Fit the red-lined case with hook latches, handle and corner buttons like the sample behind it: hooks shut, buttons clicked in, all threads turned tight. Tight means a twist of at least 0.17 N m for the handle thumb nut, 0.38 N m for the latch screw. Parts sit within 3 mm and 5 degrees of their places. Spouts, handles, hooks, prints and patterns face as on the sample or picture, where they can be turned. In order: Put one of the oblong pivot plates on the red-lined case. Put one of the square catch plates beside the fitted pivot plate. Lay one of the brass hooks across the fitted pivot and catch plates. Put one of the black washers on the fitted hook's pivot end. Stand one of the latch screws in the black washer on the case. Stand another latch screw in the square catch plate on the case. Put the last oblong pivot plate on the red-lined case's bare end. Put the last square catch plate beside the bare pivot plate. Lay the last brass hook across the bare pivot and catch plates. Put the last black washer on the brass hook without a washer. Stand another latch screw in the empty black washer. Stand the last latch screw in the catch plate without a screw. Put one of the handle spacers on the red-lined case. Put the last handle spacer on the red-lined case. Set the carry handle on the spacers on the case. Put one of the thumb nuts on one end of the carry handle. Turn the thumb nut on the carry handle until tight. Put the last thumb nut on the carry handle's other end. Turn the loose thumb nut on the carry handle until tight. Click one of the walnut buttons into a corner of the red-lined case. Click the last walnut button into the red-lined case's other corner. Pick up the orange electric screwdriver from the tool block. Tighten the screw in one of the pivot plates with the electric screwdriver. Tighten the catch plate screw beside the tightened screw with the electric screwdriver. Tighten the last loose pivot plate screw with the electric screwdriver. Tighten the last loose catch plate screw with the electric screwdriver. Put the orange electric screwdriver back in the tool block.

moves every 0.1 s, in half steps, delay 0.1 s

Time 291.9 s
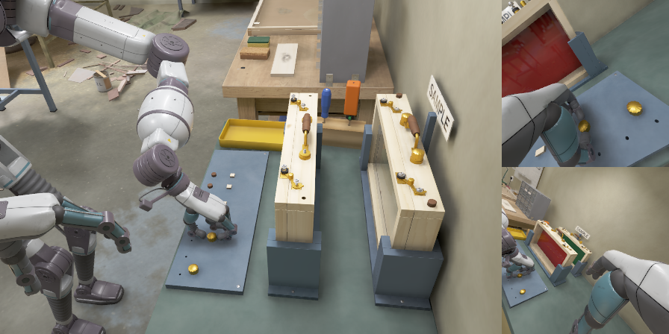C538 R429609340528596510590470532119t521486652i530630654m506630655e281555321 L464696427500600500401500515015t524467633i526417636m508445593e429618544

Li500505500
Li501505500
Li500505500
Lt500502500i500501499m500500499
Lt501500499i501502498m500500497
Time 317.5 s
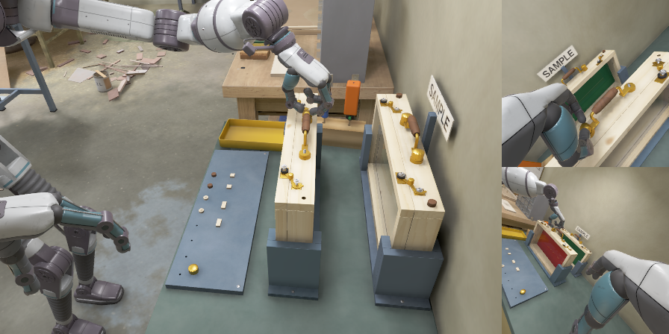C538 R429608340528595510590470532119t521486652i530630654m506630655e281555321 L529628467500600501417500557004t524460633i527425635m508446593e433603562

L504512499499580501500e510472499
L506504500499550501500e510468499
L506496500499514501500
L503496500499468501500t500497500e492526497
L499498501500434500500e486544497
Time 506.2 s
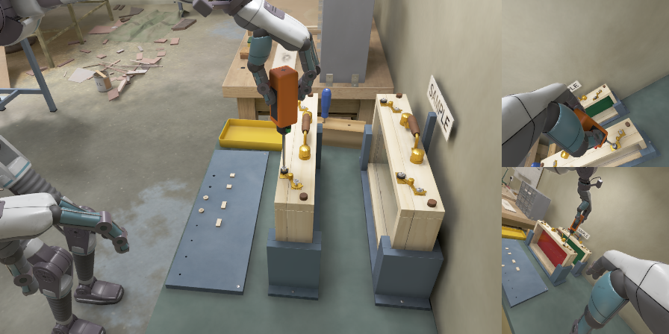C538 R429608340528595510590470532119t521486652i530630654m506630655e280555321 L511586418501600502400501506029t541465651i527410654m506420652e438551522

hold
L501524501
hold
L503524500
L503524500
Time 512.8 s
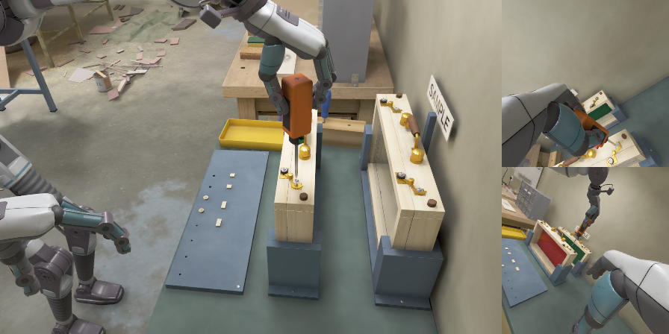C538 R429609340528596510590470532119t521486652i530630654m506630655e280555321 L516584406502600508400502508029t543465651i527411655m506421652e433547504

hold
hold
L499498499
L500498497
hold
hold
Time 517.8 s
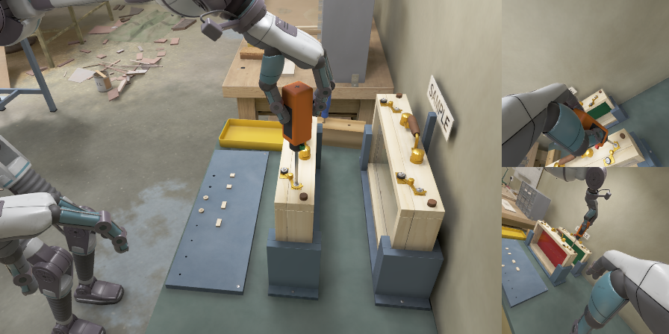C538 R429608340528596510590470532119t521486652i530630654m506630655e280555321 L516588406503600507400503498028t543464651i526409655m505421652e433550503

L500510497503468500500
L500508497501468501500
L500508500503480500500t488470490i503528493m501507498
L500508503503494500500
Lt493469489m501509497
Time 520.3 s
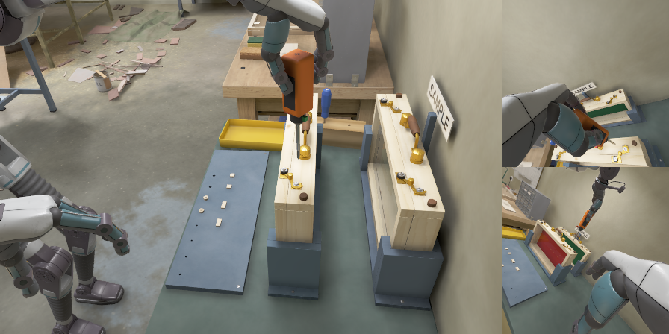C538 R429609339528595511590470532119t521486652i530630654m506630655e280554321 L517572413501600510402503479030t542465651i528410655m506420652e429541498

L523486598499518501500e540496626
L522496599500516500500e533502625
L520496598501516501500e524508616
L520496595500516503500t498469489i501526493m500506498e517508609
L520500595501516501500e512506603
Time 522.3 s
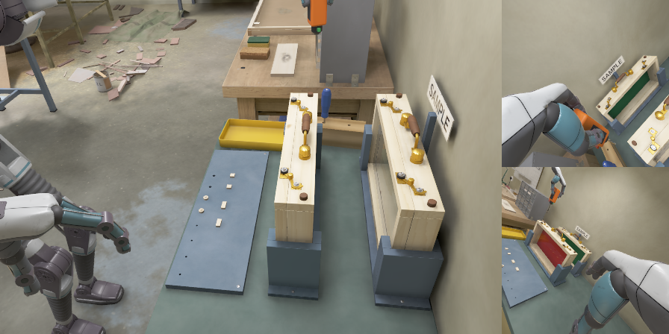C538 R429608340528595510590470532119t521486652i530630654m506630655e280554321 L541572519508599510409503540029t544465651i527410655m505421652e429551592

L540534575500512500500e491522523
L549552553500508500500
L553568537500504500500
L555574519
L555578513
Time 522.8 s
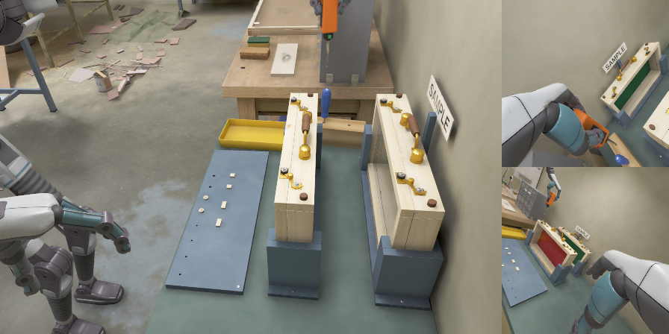C538 R429608340528596510590470532119t521486652i530630654m506630655e280554321 L553586530508599509411503545029t544465651i527410655m505421652e430559591

L554578512
L554576512t497469489i501526493e517526458
L552578510e520524452
L551578509
L544584507
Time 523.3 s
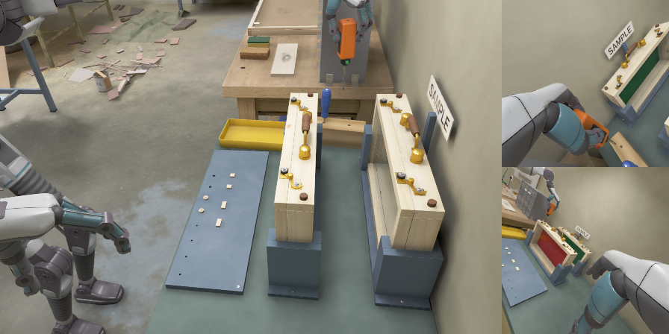C538 R429608340528596510590470532119t521486652i530630654m506630655e280555321 L569610534508599509411503545027t545464651i526410655m505422652e435567578

L535586507
L524586504
L514580503
L506560500
L501538499
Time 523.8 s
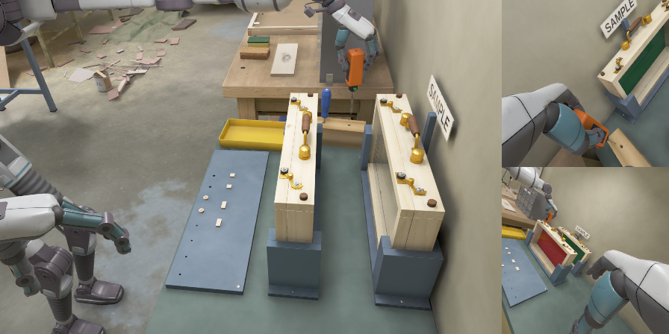C538 R429609340528596510590470532119t521486652i530630654m506630655e280555321 L574630536508599509411503545027t546464651i526410655m505422652e437577569

L499520499
L499512499
hold
L499500499
hold
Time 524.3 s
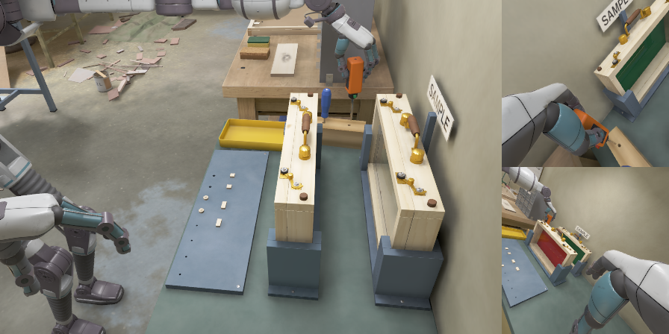C538 R429609340528596510590470532119t521486652i530630654m506630655e280555321 L574633535508599510411503545027t546464651i526410655m505422652e437579568

L500498500
hold
hold
Lt494470490
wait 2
L499496499
hold
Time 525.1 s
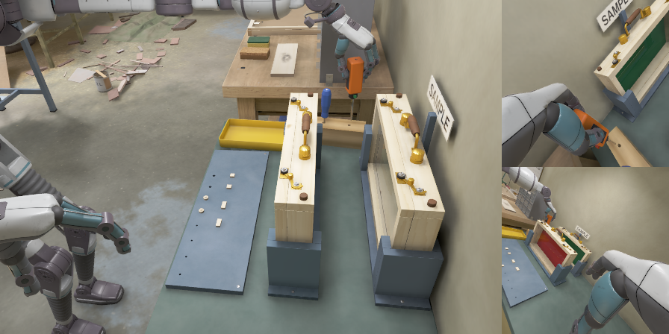C538 R429609340528596510590470532119t521486652i530630654m506630655e280555321 L574633535508599509411503545027t545464651i526410655m505422652e437579568

hold
hold
L500500503499508501500
L503502503499524504500
L506506503497530506500
L501506499497524503500
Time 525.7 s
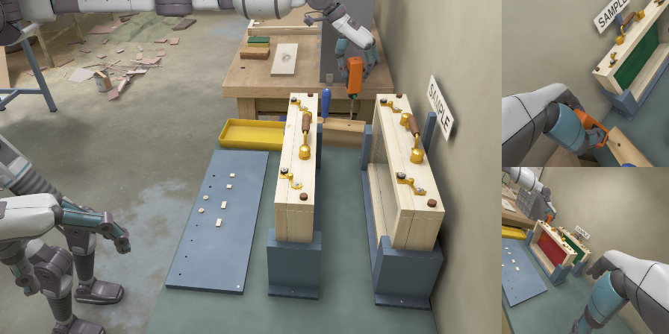C538 R429608340528596510590470532119t521486652i530630654m506630655e280555321 L575634536507599507418502557027t545464651i526410655m505422652e439577558

L497504497499512501500e508470419
L496502501501504501500e505484459
Le501498499
hold
L500498503
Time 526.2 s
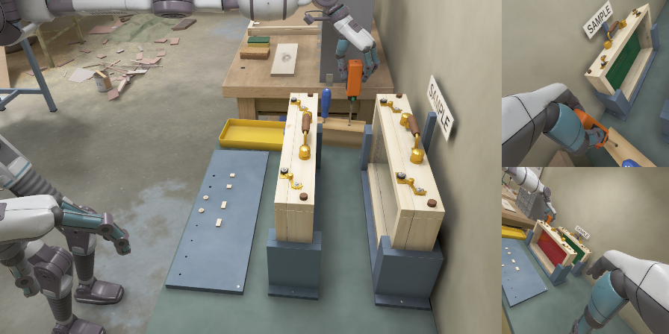C538 R429609340528596510590470532119t521486652i530630654m506630655e280555321 L574636536507600506421501561027t545464651i526410655m505422652e440574550

Lt493470489i502525493
hold
hold
L499488499
L499482499
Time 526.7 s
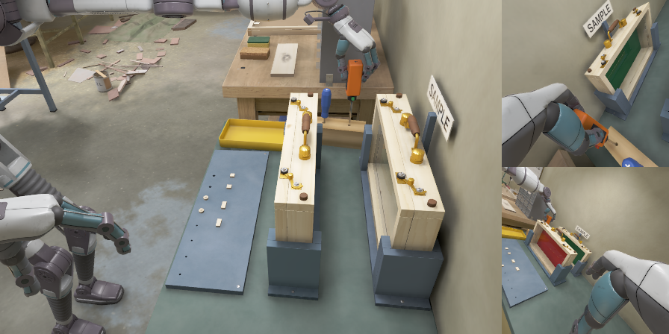C538 R429609340528596510590470532119t521486652i530630654m506630655e280555321 L574635535507600506421501561027t545464651i525410654m505422652e440575551

L499486501
L499494501
hold
hold
L500496500500502500500
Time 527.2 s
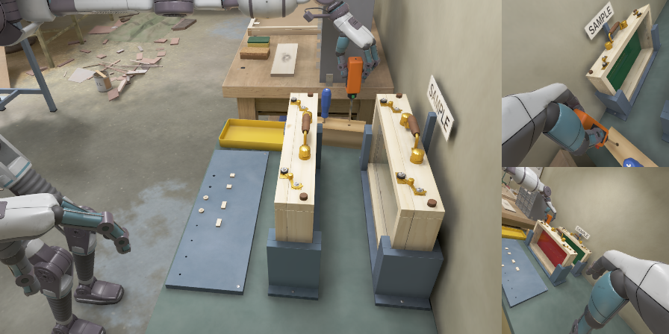C538 R429609340528596510590470532119t521486652i530630654m506630655e280555321 L574634536507600506421502561027t545464651i525410654m505422652e440575553

L500498500e502486467
Le503482455
hold
L499498499
L499498501t492471490i503525494m501505498
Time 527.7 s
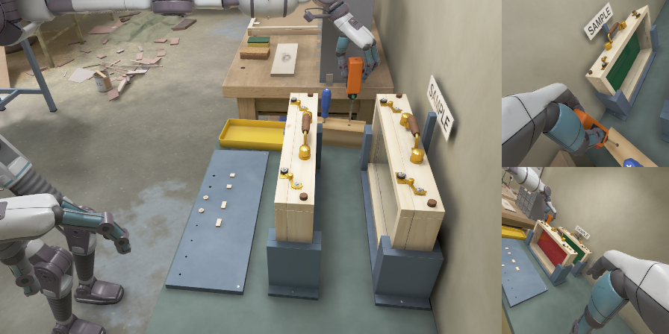C538 R429609340528596510590470532119t521486652i530630654m506630655e280555321 L574634536507600506422502562027t545464651i525410654m505422652e441572546

hold
hold
L500488500e498508533
L500482500e497512554
Le497510540
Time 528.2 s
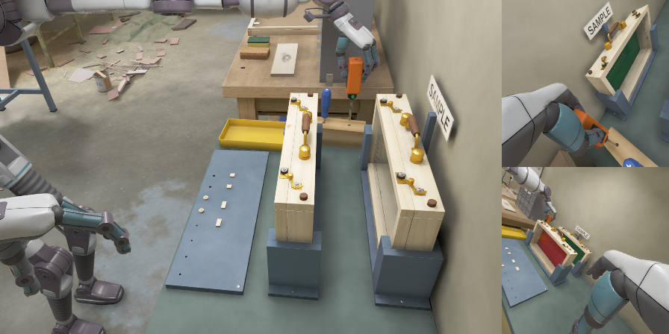C538 R429609340528596510590470532119t521486652i530630654m506630655e280555321 L574633535507600507422501562028t544464651i525410655m506421652e440573550

L497496500
hold
hold
hold
hold
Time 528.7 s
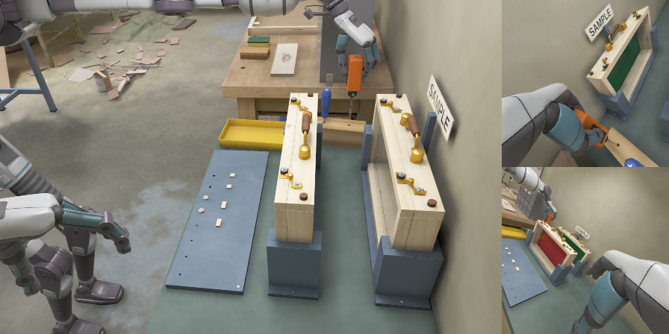C538 R429609340528596510590470532119t521486652i530630654m506630655e280555321 L574632536507600506422501562028t544464651i525410655m506421652e440574553

L499500501e500498494
L499504501e500500494
L499508499e500502497
L497510500e503504500
L499508501497502500500e501504499
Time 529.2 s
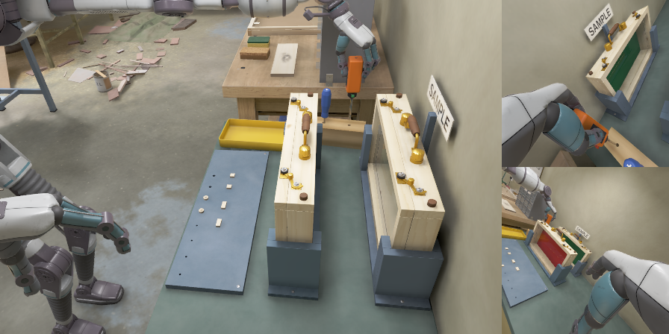C538 R429609340528596510590470532119t521486652i530630654m506630655e280554321 L574634536507600506422501562028t544464651i525410655m506421652e440574552

L499508501e500504497
L497510500e500504494
L501504499e497500491
L499510499e500500489
L497514500e500502486
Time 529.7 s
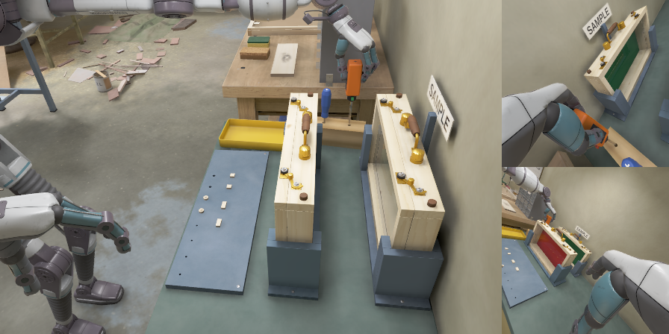C538 R429609340528596510590470532119t521486652i530630654m506630655e280555321 L574637536507600505422502563028t544464651i525410655m506421652e440576550

L501504499e500498489
L499510499e500504494
L499512501e499502493
L500506500e497496480
L497508500e500500489
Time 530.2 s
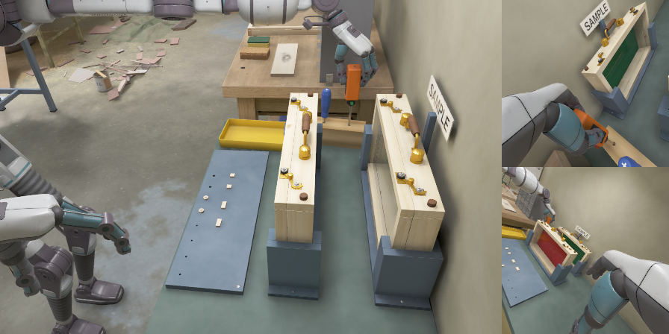C538 R429608340528596510590470532119t521486652i530630654m506630655e280555321 L574640536507600505422503563028t544464651i525410655m506421652e440575547

L497510500e497512514
L499506501e494514525
Le496510518
Le497502506
hold
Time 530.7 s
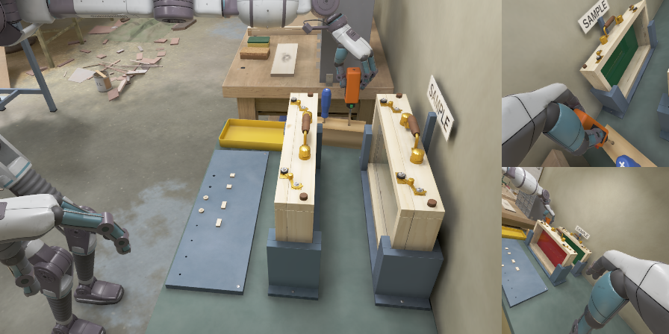C538 R429609340528596510590470532119t521486652i530630654m506630655e280555321 L574642536507600505422502562028t544464651i525410655m506421652e440578550

hold
hold
hold
L499500499e497498494
L499504499e499494484
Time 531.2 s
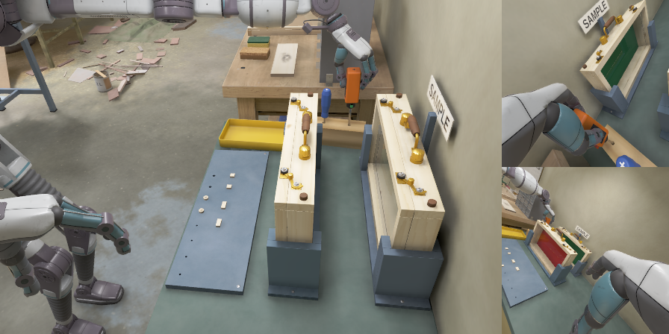C538 R429608340528596510590470532119t521486652i530630654m506630655e280555321 L574642536507600505422502562028t544464651i525410655m506421652e440578550

L499508499e499494476
L497508500e499494476
L497508500e497498486
L497506500e497504500
L497512500e496510513
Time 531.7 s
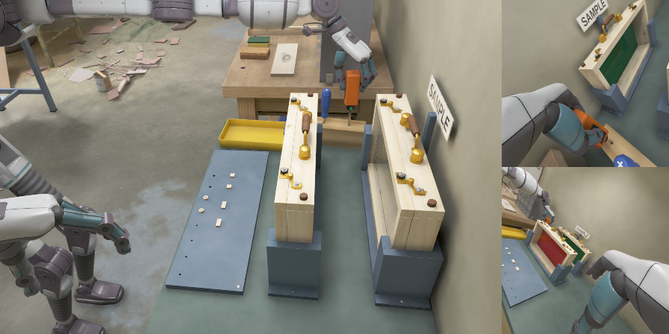C538 R429609340528596510590470532119t521486652i530630654m506630655e280555321 L573645535507600505422502563028t544464651i525410655m506421652e440578546

L499510501e496510521
L497508500e494512517
Le497502508
L496498499
hold
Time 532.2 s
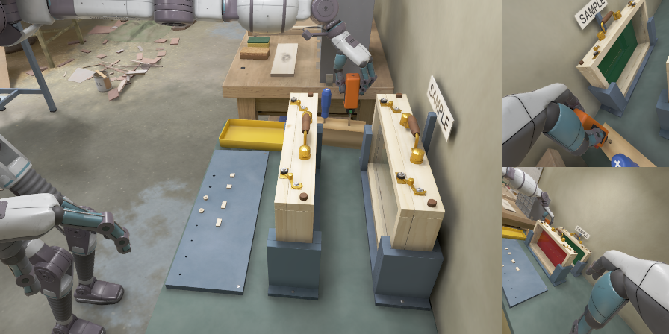C538 R429609340528596510590470532119t521486652i530630654m506630655e280555321 L573647536507600505422503563028t544464651i525410655m506421652e440580549

hold
L497498500
hold
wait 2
L497502500500496503500e496504510
L497506500500494503500e493510518
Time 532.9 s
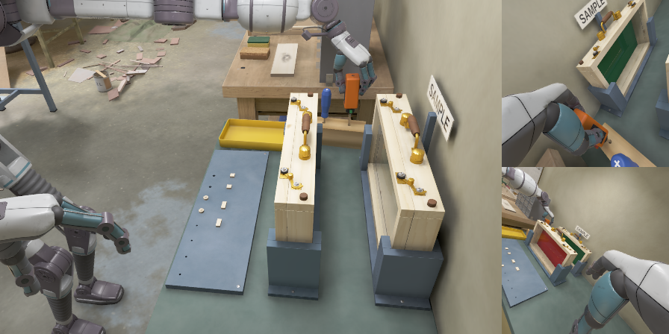C538 R429609340528596510590470532119t521486652i530630654m506630655e280555321 L573647535507600505421502561028t544464651i525410655m506421652e440581550

L499508501500494503500e494510514
L499508501500494503500e497506503
L499508501501494501500e499504501
L499504499500494500500e499502501
L497506500499494501500e499502499
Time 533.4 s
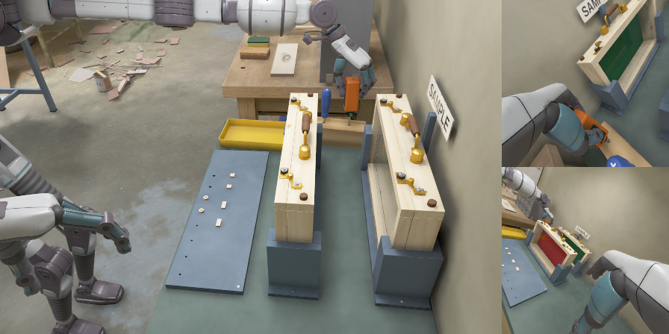C538 R429608340528596510590470532119t521486652i530630654m506630655e280554321 L574650536506600506418502557028t544464651i525410655m506421652e439583552

L497508500500494503500e500504497
L500510500500494503500e500504497
L500508500e499502499
L499506501500494503500e497502497
L499504501500494503500e497502497
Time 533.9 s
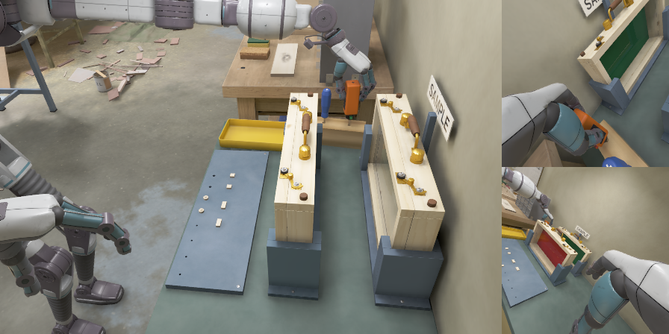C538 R429608340528596510590470532119t521486652i530630654m506630655e280555321 L574653536505600505414501552028t544464651i525410655m506421652e439584552

L499506499499494501500e497502494
L499508499500494500500t494470489m501507497e499502496
L497498500501502501500e500502506
Le500504511
hold
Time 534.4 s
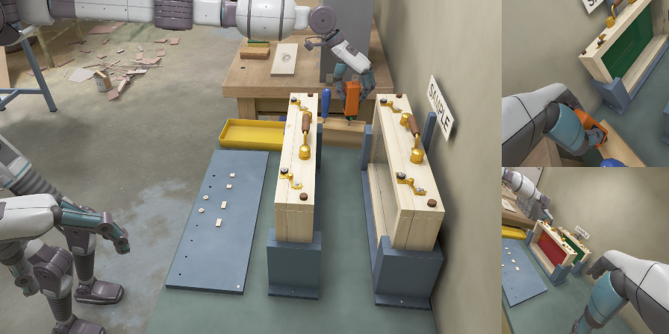C538 R429609340528596510590470532119t521486652i530630654m506630655e280555321 L574653536505600506414501551028t544464651i525410655m506421652e439586553

hold
hold
hold
L497500500500500500500t496480494i502517497m500504499
Lt499495499i500504500m500501500
Lt500501500i500499500m500499500
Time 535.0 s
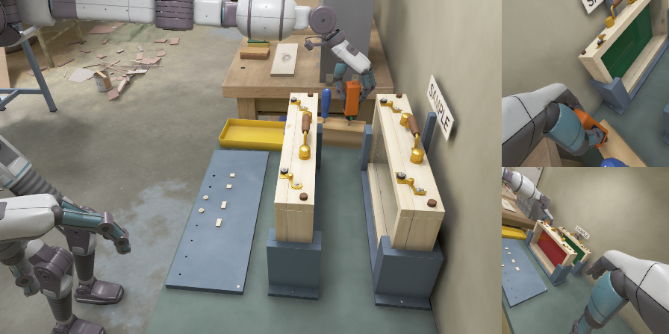C538 R429609340528596510590470532119t521486652i530630654m506630655e280555321 L574653536505600505414502551029t544464651i525409655m506421652e438586556

hold
Lt499500500m500499500
Lt499500500i500499500m500499500
Lt500503500i500497500m500496500
Lt492511501i501493500m500489501
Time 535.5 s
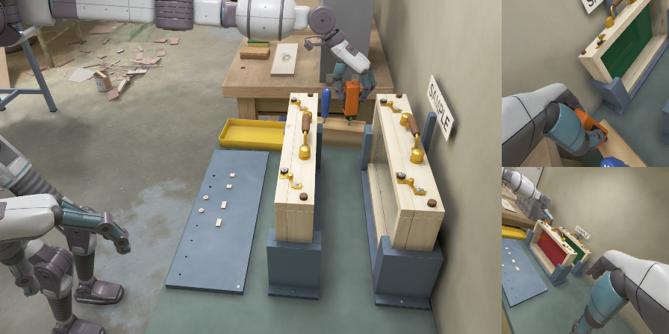C538 R429609340528596510590470532119t521486652i530630654m506630655e280555321 L573653536505600505414501551034t544467652i525407655m506418652e439586555

Lt485516502i503491500m500485502
Lt482514502i503492500m500486502
Lt486508501i503496500m500492501
Li502500500
Lt496501499
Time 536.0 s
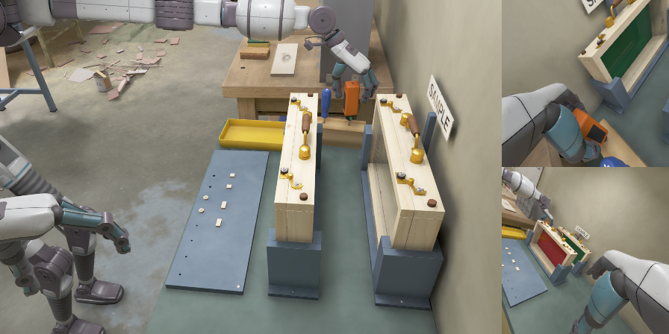C538 R429609340528596510590470532119t521486652i530630654m506630655e280555321 L573653536505600505414501551063t525483654i529397655m506402654e439586555

Li500503499
Lt498500500i500503500
Li500502500
hold
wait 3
L501502499
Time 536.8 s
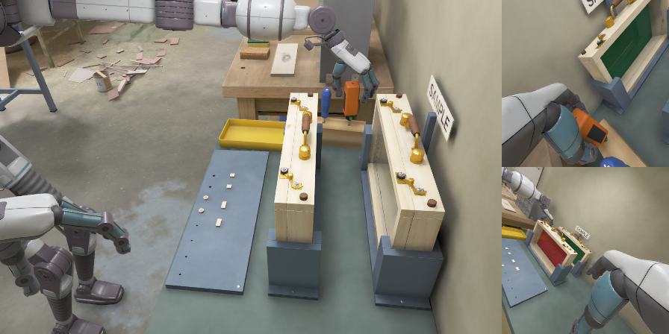C538 R429608340528596510590470532119t521486652i530630654m506630655e280555321 L573653536505600505414501551062t521484654i530401655m506401654e439586555

hold
L500500500
hold
Lt500501500i500499500m500499500
L500476500t500504500i500496500m500495500
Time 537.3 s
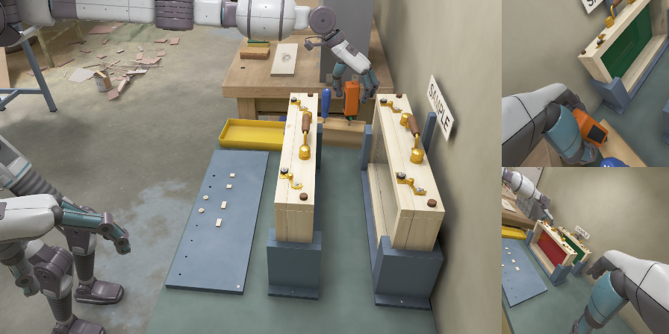C538 R429609340528596510590470532119t521486652i530630654m506630655e280555321 L573653536505600505414501551062t521484654i530401655m506401654e439586555

L500444500t500508500i500492500m500492500
L501414501t500510500i500490500m500490500
L500404500t500510500i500490500m500490500
L500398500e503448520
L499402499
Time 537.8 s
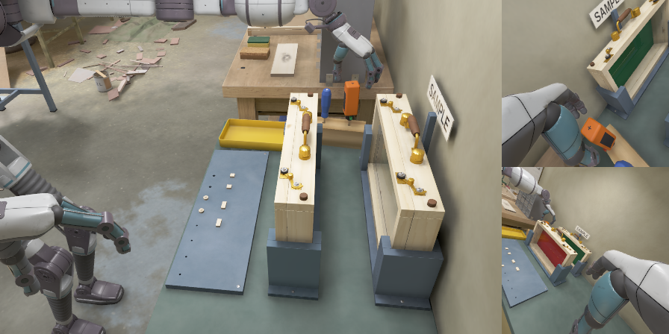C538 R429608340528595510590470532119t521486652i530630654m506630655e280555321 L574635536505600505414502551085t521495654i530388655m505389654e439577563

L500418500
L500442500
L500468500
hold
L500500500
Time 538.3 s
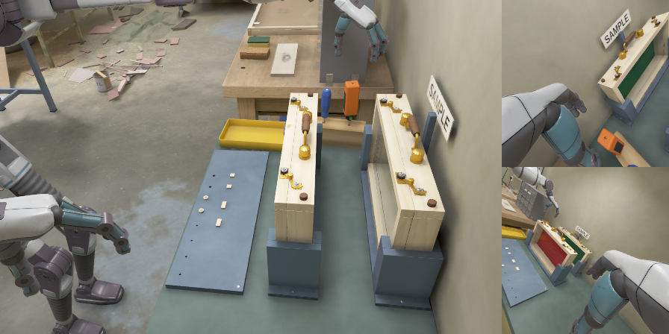C538 R429609340528596510590470532119t521486652i530630654m506630655e280555321 L573618536505600505414502551089t521497654i530387655m505387654e439570564

hold
hold
hold
hold
hold
